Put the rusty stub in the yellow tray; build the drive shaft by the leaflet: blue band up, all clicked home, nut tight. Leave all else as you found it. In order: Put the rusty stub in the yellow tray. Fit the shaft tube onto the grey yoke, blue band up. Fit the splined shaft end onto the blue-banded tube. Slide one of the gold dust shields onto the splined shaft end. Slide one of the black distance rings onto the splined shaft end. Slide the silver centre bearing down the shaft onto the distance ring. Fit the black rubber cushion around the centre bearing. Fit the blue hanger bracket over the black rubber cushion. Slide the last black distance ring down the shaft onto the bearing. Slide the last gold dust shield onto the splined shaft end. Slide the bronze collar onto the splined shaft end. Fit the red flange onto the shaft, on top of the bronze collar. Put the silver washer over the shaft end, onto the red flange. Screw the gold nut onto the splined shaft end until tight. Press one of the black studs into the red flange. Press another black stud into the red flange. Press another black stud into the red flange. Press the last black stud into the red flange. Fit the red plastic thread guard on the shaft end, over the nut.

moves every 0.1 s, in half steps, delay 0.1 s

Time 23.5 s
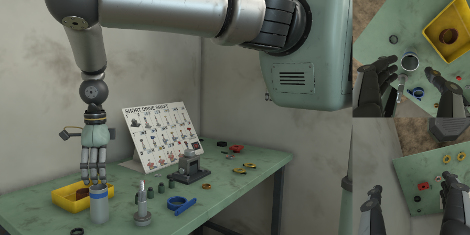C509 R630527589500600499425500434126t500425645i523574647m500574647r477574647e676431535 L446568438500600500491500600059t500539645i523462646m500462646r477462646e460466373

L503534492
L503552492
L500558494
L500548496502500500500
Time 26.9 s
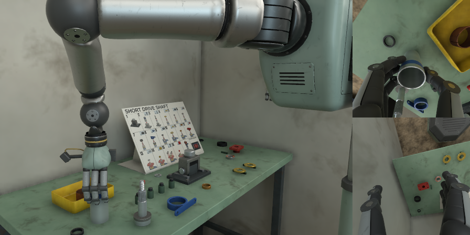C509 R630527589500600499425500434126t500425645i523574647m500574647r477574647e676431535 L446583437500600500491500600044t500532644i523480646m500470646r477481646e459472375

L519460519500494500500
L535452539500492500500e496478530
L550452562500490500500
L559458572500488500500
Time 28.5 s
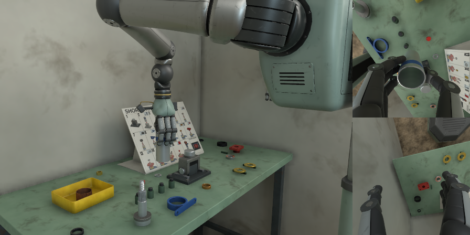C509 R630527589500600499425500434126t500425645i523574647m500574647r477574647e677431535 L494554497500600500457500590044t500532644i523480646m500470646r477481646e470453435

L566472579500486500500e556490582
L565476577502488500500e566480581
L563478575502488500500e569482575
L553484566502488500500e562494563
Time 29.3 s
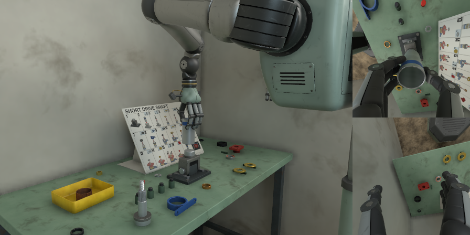C509 R630527589500600499425500434126t500425645i523574647m500574647r477574647e677431535 L516547524500600500443500582044t500532644i523480646m500470646r477481646e490450458

L500496496500500500500
hold
hold
L502508496
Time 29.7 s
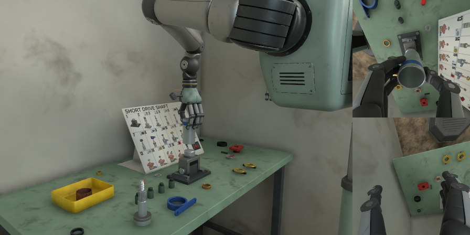C509 R630527589500600499425500434126t500425645i523574647m500574647r477574647e677431535 L516547524500600500443500582044t500532644i523480646m500470646r477481646e490450458

L504518496498500498500
L504524496
L500526496
L500528496
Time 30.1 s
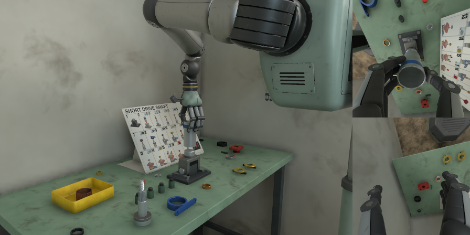C509 R630527589500600499425500434126t500425645i523574647m500574647r477574647e677431535 L517551524501600499443501582044t500532644i523480646m500470646r477481646e491452459

L500526496
L500524496
L500520496
L500514498
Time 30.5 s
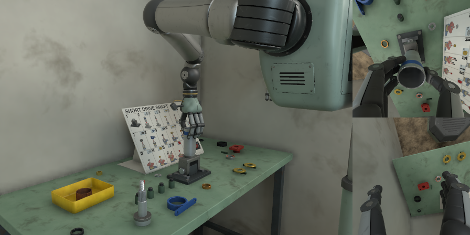C509 R630527589500600499425500434126t500425645i523574647m500574647r477574647e677431535 L517558524501600499443501582044t500532644i523480646m500470646r477481646e491457460

L500512498
L500514496
L500518496
L500520496
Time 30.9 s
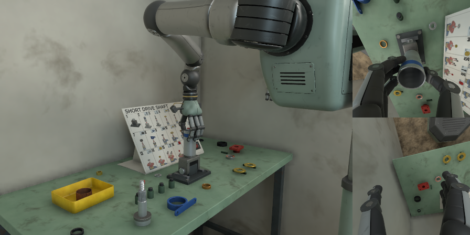C509 R631527588500600499425500434126t500425645i523574647m500574647r477574647e677431535 L517560524500600499443501582044t500532644i523480646m500470646r477481646e491458461

hold
hold
hold
L500510498
L500504498
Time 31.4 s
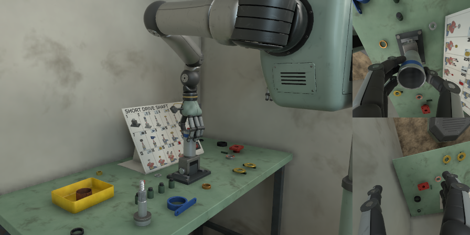C509 R630527589500600499425500434126t500425645i523574647m500574647r477574647e676431535 L517560524500600499443501582044t500532644i523480646m500470646r477481646e491458461

L500496498
L500492498
L502492498
hold
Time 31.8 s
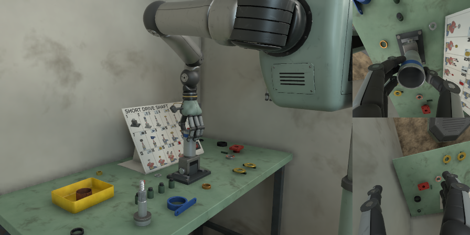C509 R630527589500600499425500434126t500425645i523574647m500574647r477574647e676431535 L517560524501600499443501582044t500532644i523480646m500470646r477481646e491458461

hold
Lt500477493i500506498m500516497r500506498
Lt500487500i500489504m500502502r500490504
Lt500513507i500452502m500480505r500452502
L502494496t500538503i500426487m500462501r500429490
Lt500544499i500431480m500464498r500431481
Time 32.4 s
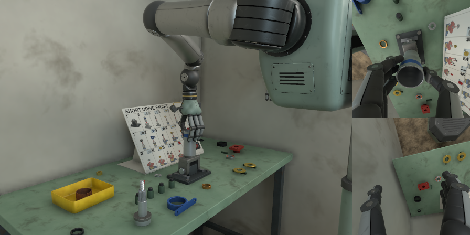C509 R630527589500600499425500434126t500425645i523574647m500574647r477574647e677431535 L516559524501600499443501582048t500531646i523468651m500466649r477469650e491458461

Lm500475496r500462485
Lt500517496m500487497r500485491
Lt500508497i500494494m500493498r500491493
Lt500505498r500493494
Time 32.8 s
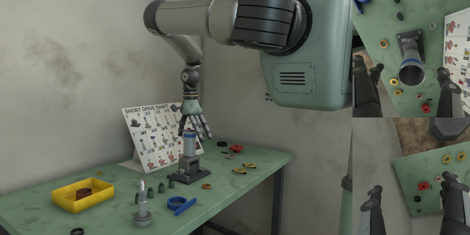C509 R630527589500600499425500434126t500425645i523574647m500574647r477574647e677431535 L517559524501600499443501582124t500571647i523400632m500429648r477405635e491457461

L500494496t500500499m500503500
L500482496t500495499m500508500
L500466498t500491500m500511500
L500450498t500489499m500511499
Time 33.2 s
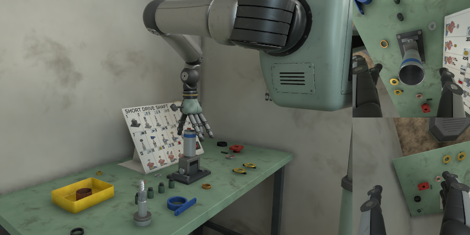C509 R630527589500600499425500434126t500425645i523574647m500574647r477574647e677431535 L517556524501600499443501582121t500571646i523402633m500432647r477398630e491455460

L499446492t500490499m500510499
L495454484500496500500t500492500m500510500
L488470469500494500500t500494500m500510500
L478486446498492500500t500494500m500511500
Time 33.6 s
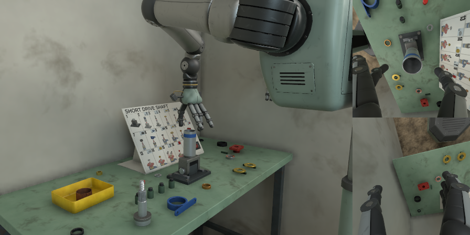C509 R630527589500600499425500434126t500425645i523574647m500574647r477574647e677431535 L517547523501600500442501581100t500561645i523402633m500443646r477398629e489451458

L469496428500488500500t500493500m500512500
L468506419500488500500t500492499m500512500e450496442
L466510415500488500500t500492499m500512500
L466514413500486500500t500491500m500512500
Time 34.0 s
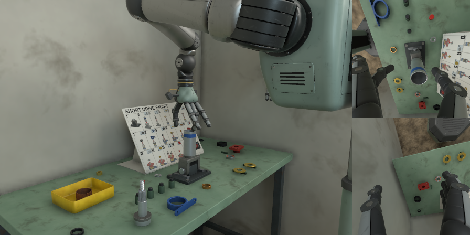C509 R630527589500600499425500434126t500425645i523574647m500574647r477574647e677431535 L510546509500600499436501577080t500554645i523402633m500456647r477398629e479449447

L468514415500486500500t500491500m500505500
L466516415498486500500t500491500m500505500
L466516417498486500500t500491500
L466516415500486500500t500491500
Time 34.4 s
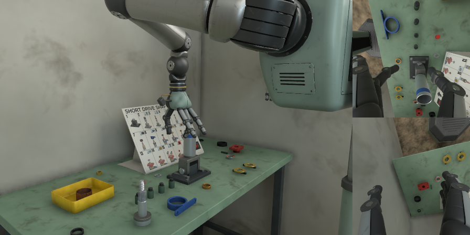C509 R630527589500600499425500434126t500425645i523574647m500574647r477574647e677431535 L502550489500600499427501569060t500544645i523402633m500466647r477398629e467452427

L468514415500488500500t500499500e471506426
L468514413500488500500t500492499i500497497m500514497r500502502
L466514415500486500500t500499500i500495496m500501500r500499500
L466516417500486500500t500495500m500498500
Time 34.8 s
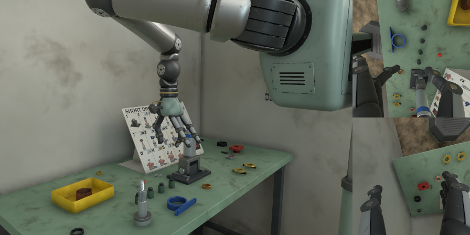C509 R630527589500600499425500434126t500425645i523574647m500574647r477574647e677431535 L495553473500600500422500562051t500539645i523402633m500470646r477398629e462453414

L466516417500486500500
L468516417500486500500
L468514415500488500500e500514412
L466514415500488500500
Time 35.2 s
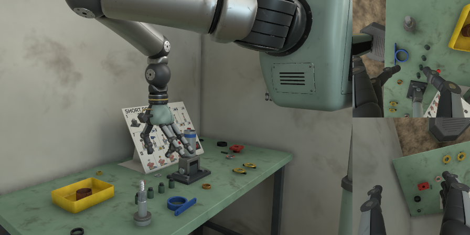C509 R630527589500600499425500434126t500425645i523574647m500574647r477574647e676431535 L488557455500600500415500553048t500535645i523399630m500469646r477399630e459458394

L470514424500488500500r500498498
L473512432500488500500
L478510446500490502500
L487506465
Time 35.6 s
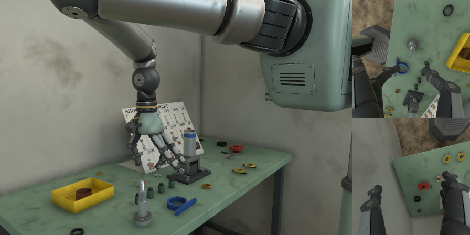C509 R630527589500600499425500434126t500425645i523574647m500574647r477574647e676431535 L481560439500600501411500545048t500534645i523398630m500468646r477399631e460462373

L493502481498498500500
hold
hold
hold
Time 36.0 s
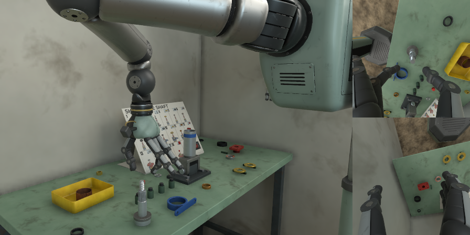C509 R630527589500600499425500434126t500425645i523574647m500574647r477574647e676431535 L479561434500600500410500543048t500534645i523398630m500468646r477399631e462464368

hold
L498516496t500497500m500503500r500498498
L494534496t500495500m500504500
L494552496m500504500
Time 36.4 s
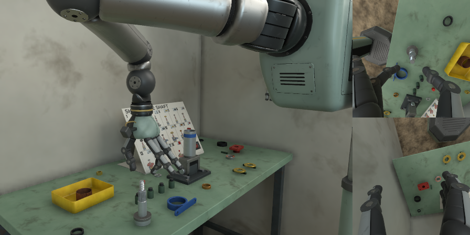C509 R630527589500600499425500434126t500425645i523574647m500574647r477574647e676431535 L478562434500600500410500543048t500534645i523398630m500468646r477399631e462464368

L496564498t500495500m500504500r500498498
L500570498i500499499m500504500
L500570498t500487496i500501501m500519494r500500499
L500568496502498502500t500498500i500499499m500501500r500498498e497542508
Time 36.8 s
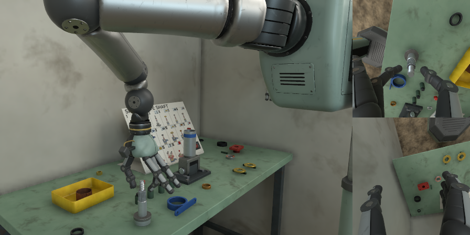C509 R630527589500600499425500434126t500425645i523574647m500574647r477574647e676431535 L477576434500600499410501543038t500529645i523398630m500473646r477400631e460469371

L500562498t500491498i500500499m500511497r500498498e500546506
L500548498502500500500t500503501i500498498m500492503r500496496e499530508
L502530498t500503501e499514510
L500512498m500492503
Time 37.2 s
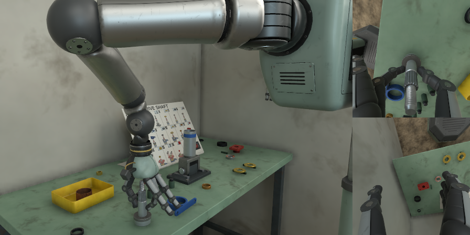C509 R630527589500600499425500434126t500425645i523574647m500574647r477574647e676431535 L477590433500600499410500543024t500522644i523401632m500481645r477402633e460477374

L500502498i500496496m500497501
Li500497497
Lt500499500i500498498m500503499
Lt500496500m500506499
hold
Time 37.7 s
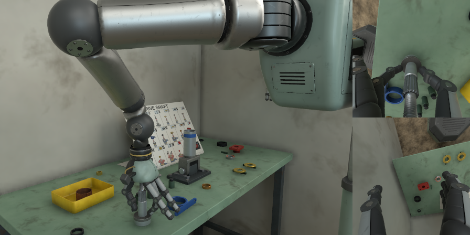C509 R630527589500600499425500434126t500425645i523574647m500574647r477574647e676431535 L477591433500600500410500543033t500526645i523400631m500475647r477402633e460478374

Lt500496500m500505500
Lt500496500m500504500
Lt500496500m500504500
Lt500496500m500499500
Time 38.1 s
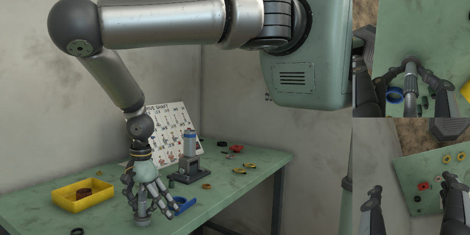C509 R630527589500600499425500434126t500425645i523574647m500574647r477574647e676431535 L477591433500600500410500543024t500522645i523400632m500480646r477402633e460478374

Lt500496499m500508498
Lt500484493i500500499m500526488r500498498
Lt500473486i500503502m500541475r500501501
Lt500470483i500506504m500544470r500504503
Lt500470483i500505504m500544471r500505504
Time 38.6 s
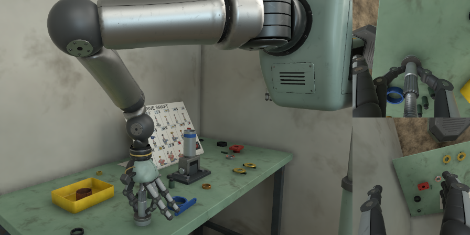C509 R630527589500600499425500434126t500425645i523574647m500574647r477574647e676431535 L477591433500600500410500543019t500519644i523403634m500483646r477403634e460478374

Lt500470484i500503502r500505504
Li500501501r500505504
Li500501501
Li500503502
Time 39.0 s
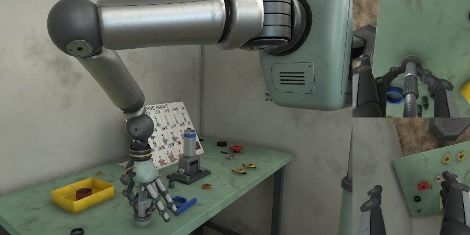C509 R630527589500600499425500434126t500425645i523574647m500574647r477574647e676431535 L477591433500600500410500543018t500518644i523410639m500483645r477409638e460478374

Li500502501
hold
hold
hold
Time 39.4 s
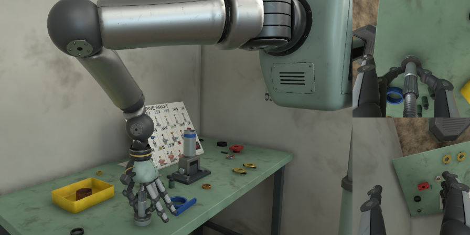C509 R630527589500600499425500434126t500425645i523574647m500574647r477574647e676431535 L477591433500600500410500543018t500518644i523415642m500483645r477412641e460478374

L502484500
L504468502500498500500
L509450519500494500500
L517432539500492500500
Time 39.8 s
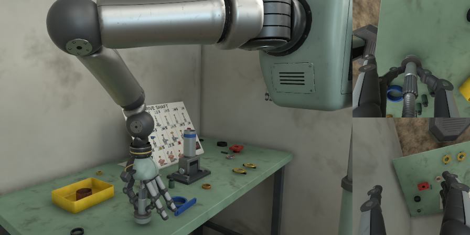C509 R630527589500600499425500434126t500425645i523574647m500574647r477574647e676431535 L477589434500600500409500542018t500518644i523416643m500483646r477413641e460477374

L526426560500488502500
L531428572500486502500e486472577
Re496500502 L534434577500486500500e492468588
L532436577500488500500e498466588
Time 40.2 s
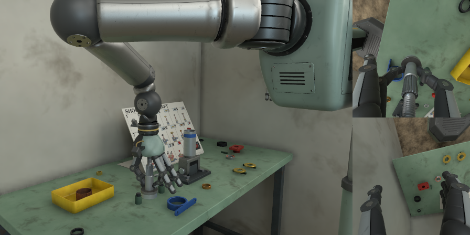C509 R630527589500600499425500434126t500425645i523574647m500574647r477574647e676431535 L483575446499600500406499534018t500518644i523416643m500483646r477413641e458472384

L534438577500488500500e503456592
L534438577500486500500e509448591
L534438577500486500500e518440590
L534438577500486500500e524438584
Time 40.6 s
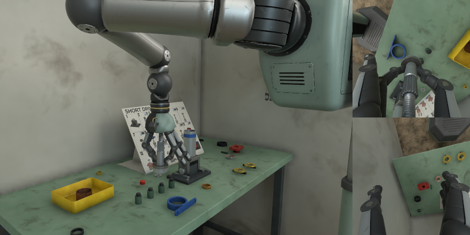C509 R630527589500600499425500434126t500425645i523574647m500574647r477574647e676431535 L490562463499600500403499525018t500518644i523416643m500483646r477413641e458462403

L532436577500486500500e528444578
L534438577500486498500e536442577
L534442581500486500500e540446577
L534448581500488500500e543466575
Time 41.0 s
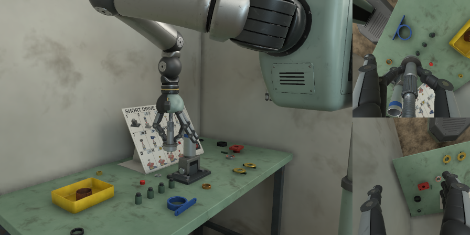C509 R630527589500600499425500434126t500425645i523574647m500574647r477574647e677431535 L499547483500600500401500512018t500518644i523416643m500483646r477413641e467446425

L536456585502488500500e545476573
L538462589502486500500e558466578
L539470591500486500500e564472581
L540478589500486500500e562492579
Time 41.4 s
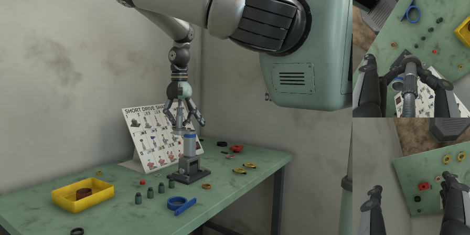C509 R630527589500600499425500434126t500425645i523574647m500574647r477574647e677431535 L506540500500600500400500504018t500518644i523416643m500483646r477413641e476442438

L538484587502488500500e561504575
L533492575502490500500e556510562
L524494554502492500500e545510547
L514494529502494500500e528506528
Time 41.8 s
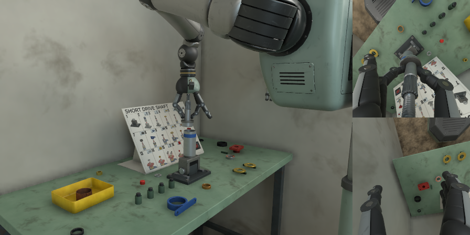C509 R630527589500600499425500434126t500425645i523574647m500574647r477574647e677431535 L515537520500600499400500494018t500518644i523416643m500483646r477413641e489441453

L505494510e513502513
hold
hold
hold
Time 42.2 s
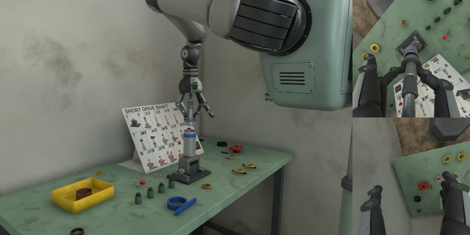C509 R630527589500600499425500434126t500425645i523574647m500574647r477574647e677431535 L517537524500600500400500492018t500518644i523416643m500483646r477413641e492442457

L500494498
hold
L500500496502500498500
L500510494504500496500
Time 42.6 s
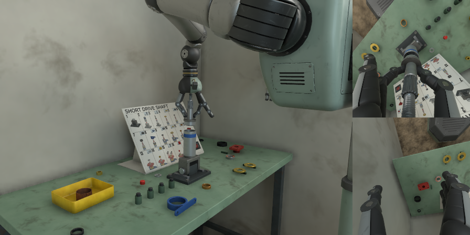C509 R630527589500600499425500434126t500425645i523574647m500574647r477574647e677431535 L517537524500600500400500492018t500518644i523416643m500483646r477413641e492442456

L500520494504500496500
L498526496
L500526496
L500522496
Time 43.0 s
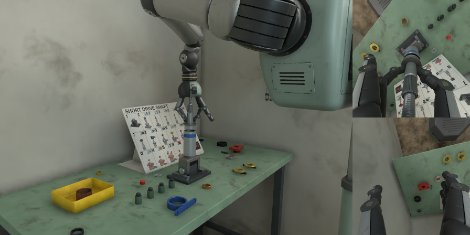C509 R630527589500600499425500434126t500425645i523574647m500574647r477574647e677431535 L516542524502600502400502492018t500518644i523416643m500483646r477413641e490445456

L500518496
L500522498
L500514498
L500518496
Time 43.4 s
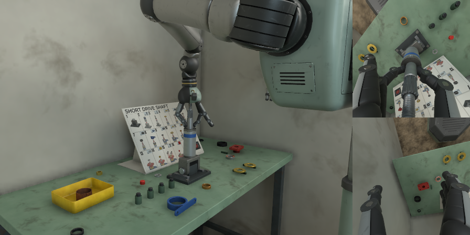C509 R630527589500600499425500434126t500425645i523574647m500574647r477574647e677431535 L516547524502600502400502492018t500518643i523416643m500483645r477413641e489448457

L500520496
hold
hold
L502510496
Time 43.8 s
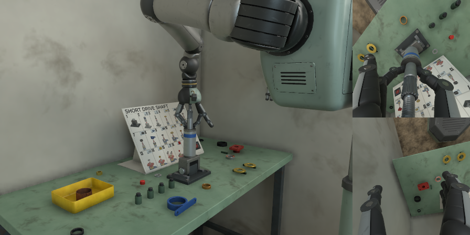C509 R630527588500600499425500434126t500425645i523574647m500574647r477574647e676431535 L516547524502600503400502492017t500517643i523416643m500482645r477413641e489449457

L502502496
L502494496500500500500
L502488496
L502488496
